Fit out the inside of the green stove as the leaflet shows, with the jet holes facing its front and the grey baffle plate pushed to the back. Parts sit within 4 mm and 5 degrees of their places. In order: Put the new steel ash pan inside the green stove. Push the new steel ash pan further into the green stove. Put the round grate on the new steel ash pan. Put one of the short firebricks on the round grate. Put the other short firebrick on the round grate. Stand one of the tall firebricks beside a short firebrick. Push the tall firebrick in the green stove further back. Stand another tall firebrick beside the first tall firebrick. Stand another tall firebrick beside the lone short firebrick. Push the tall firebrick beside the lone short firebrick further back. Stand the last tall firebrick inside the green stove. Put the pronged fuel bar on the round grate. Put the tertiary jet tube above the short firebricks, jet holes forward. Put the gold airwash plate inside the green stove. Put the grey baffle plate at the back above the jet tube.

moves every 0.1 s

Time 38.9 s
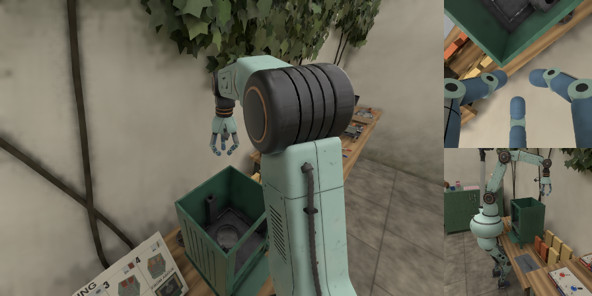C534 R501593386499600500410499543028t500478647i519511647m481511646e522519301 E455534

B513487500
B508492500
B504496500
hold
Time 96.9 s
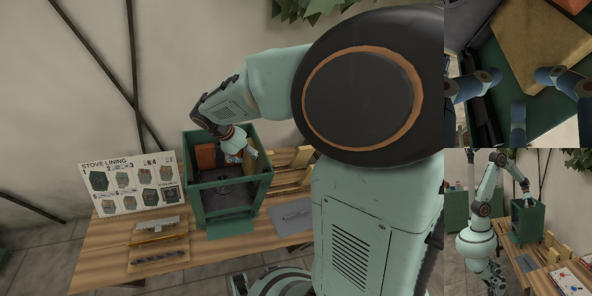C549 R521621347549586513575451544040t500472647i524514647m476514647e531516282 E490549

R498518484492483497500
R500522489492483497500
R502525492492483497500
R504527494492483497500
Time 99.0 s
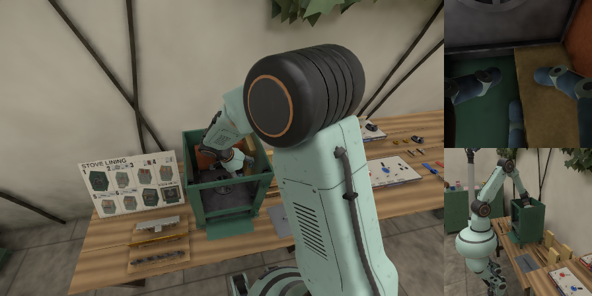C549 R522649352548585520527464589040t500472647i524514647m475513647e523527296 E490549

R493491491t500497500i503501500m500506500
R490480486499499500500m499505499
R489470483498498501500i502501500m497501500
R491459484497497502500m498498500
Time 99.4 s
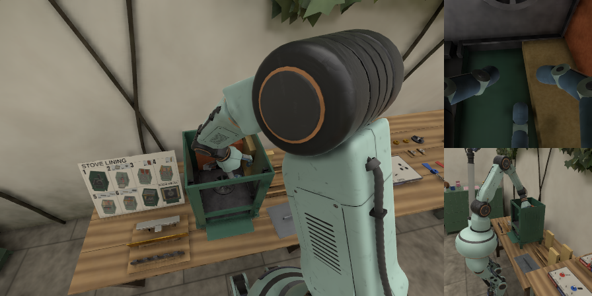C549 R518639346547586520525465590046t500469647i527515647m474518646e525522289 E490549

R494450488496496502500
R498447494496496502500m499498500
R502446499496495502500
R511448504496495503500
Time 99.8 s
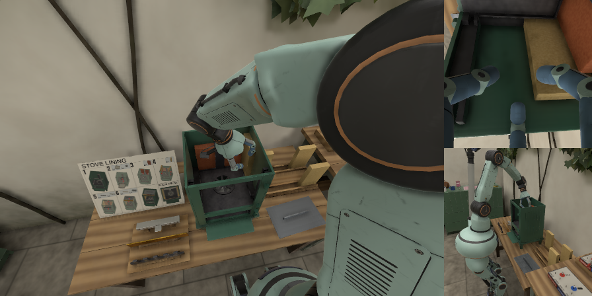C549 R518615344542589519519471594046t500469647i527515647m473515647e534513276 E490549

R521453507495495503500
R533462511495495503500
R543471513496495503500
R549485514496495503500
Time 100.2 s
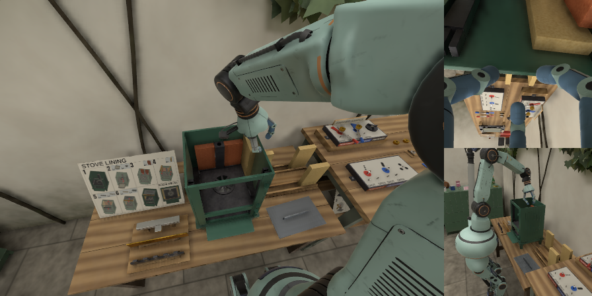C549 R533600349535592516513479597046t500469647i527515647m473515647e543509267 E490549

R551498515496495503500
R550511515496495503500
R548521514497495503500
R547527514497495502500
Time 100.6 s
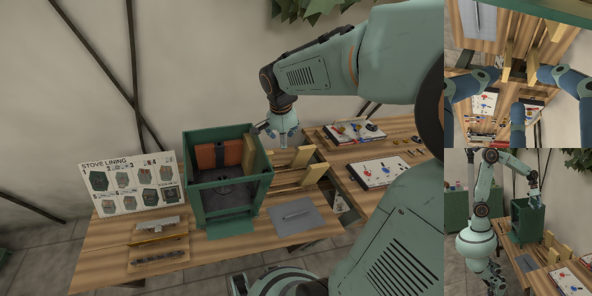C549 R555606355529595513507485599046t500469647i527515647m473515647e547509269 E490549

R545529513497496502500
R543531513497496503500
R544532513497495503500
R543532512497495502500
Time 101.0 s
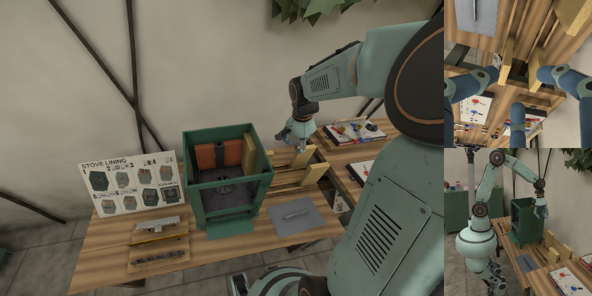C549 R574620361524597509501490600046t500469647i527515647m473515647e551513280 E490549

R542533511497495502500
R542533512498495503500
R542533511498495503500
R543533511497495503500
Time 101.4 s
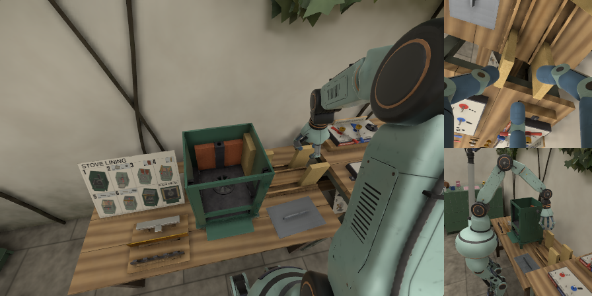C549 R592634366519598507493494600046t500469647i527515647m473515647e559520293 E490549

R542534511497495503500
R542535510498495503500
R540534510498495503500
R535533508498495503500
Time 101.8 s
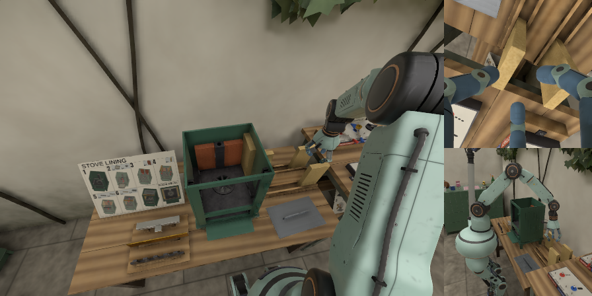C549 R610649370513599504486498599046t500469647i527515647m473515647e572532305 E490549

R528530507499496502500
R519523505499497502500
R511515503499498501500
R505508501
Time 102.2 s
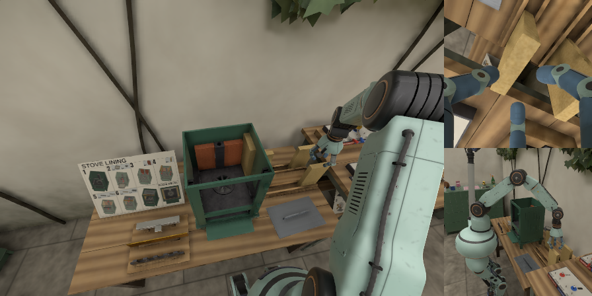C549 R617658372510599502482500598046t500469647i527515647m473515647e579541311 E490549

R501502500500499500500
hold
hold
R500506500
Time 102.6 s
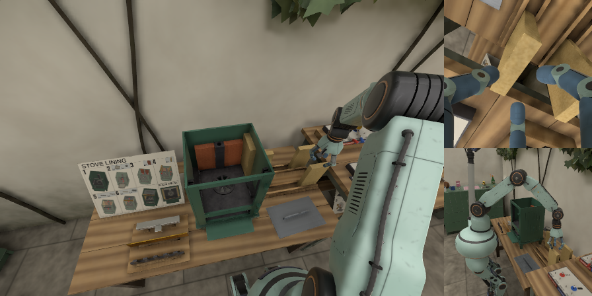C549 R617658372510599502481500598046t500469647i527515647m473515647e579541311 E490549

R500513500
R501519500
R501521500t500506500i495497500m505497500
R500519500t500512500i489494500m511494500
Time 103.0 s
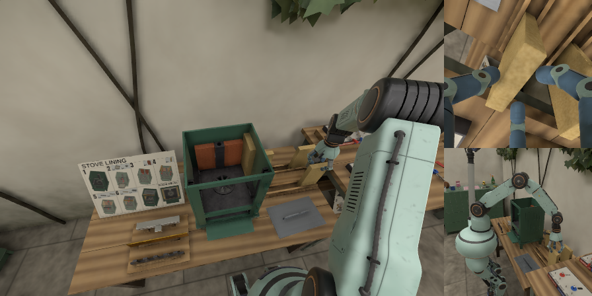C549 R617667372510599502481500598041t500472647i525514647m475514647e581545314 E490549

R500513500t500513500
R500507500t500502500i495497500m508496500
R500503500t500510495i491492494m509493494
Rt500520489i482485487m518486487
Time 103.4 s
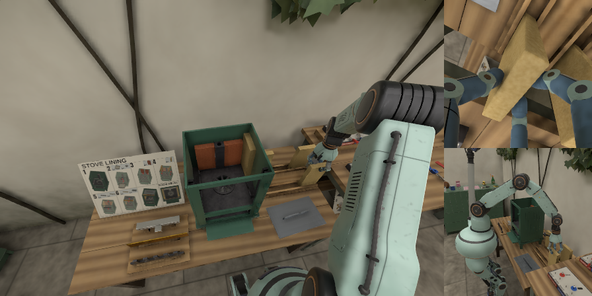C549 R617669372510599502481500598027t500475647i516512646m485511646e581547315 E490549

Rt500528484i475482480m524482480
Ri480482484m519483485
Rt500525486i483484486m516484486
Rt500525487i488484489m513484489
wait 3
Ri489483489m512483489
hold
hold
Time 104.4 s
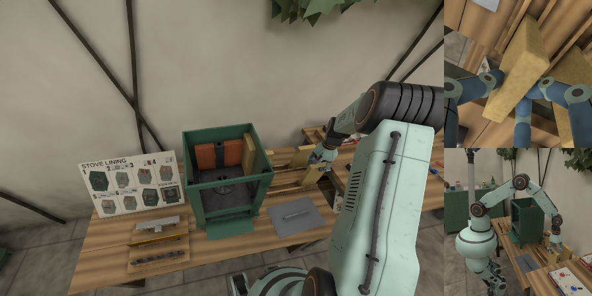C549 R617670372510599502481500598017t500476646i507511641m493511641e581548315 E490549

R499491500i489482490m511482489
R499482500501500500500
R497471499501502500500i486485488m514485488
R494463498501505499500
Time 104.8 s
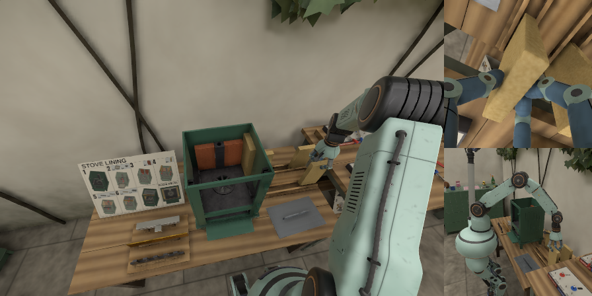C549 R617663372510599502483499598017t500476646i506511641m493511641e580543313 E490549

R486455495501509498500
R478451491501512498500
R473451490501513498500
R471453490501514498500
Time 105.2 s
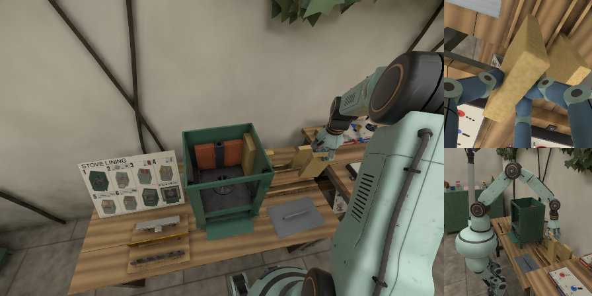C549 R608643369514599503499497600017t500476646i506511641m494511641e571530303 E490549

R470453489500514498500
R469453488500513498500
R468454488501513498500
R468455489501514499500
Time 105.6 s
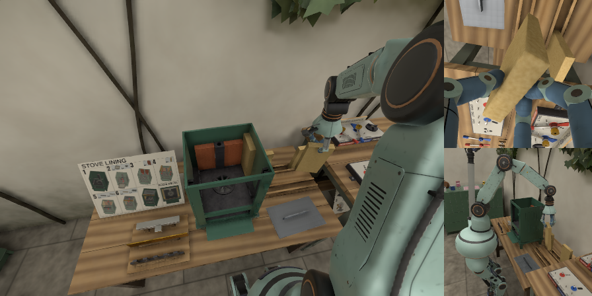C549 R595622364518598501519495598017t500476646i506511641m494511641e561519290 E490549

R468455489501514499500
R468455489501513498500
R467455488501513499500
R467455488501514499500
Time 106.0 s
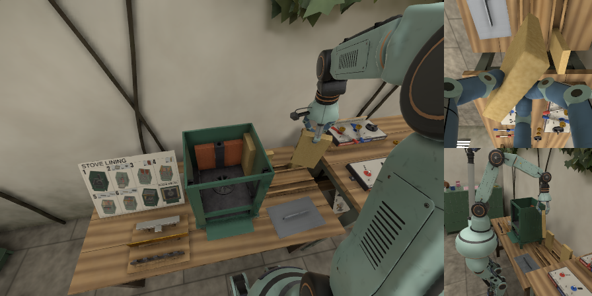C549 R581603358520598500538492592017t500476646i506511641m494511641e554512278 E490549

R467455489501514499500
R467456489501514500500
R466456489502515500500
R465457489502515500500
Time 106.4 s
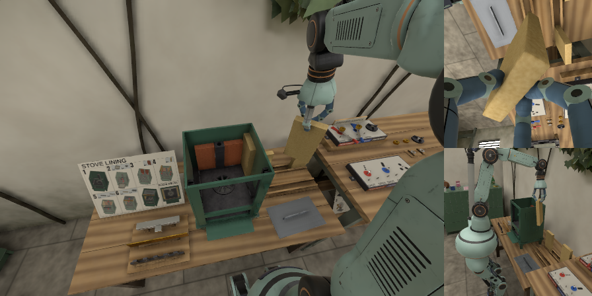C549 R569586354520598498555490583017t500476646i506511641m494511641e550509268 E490549

R464458489501515500500
R462459489501516501500
R460462490502517501500
R458466490502518501500
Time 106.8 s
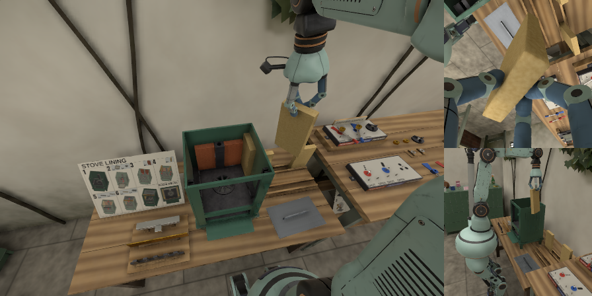C549 R551567348519598497575487565017t500476646i506511641m494511641e548508264 E490549

R455474489502519501500
R453484489502519500500
R453496491502519499500
R454507492502520499500
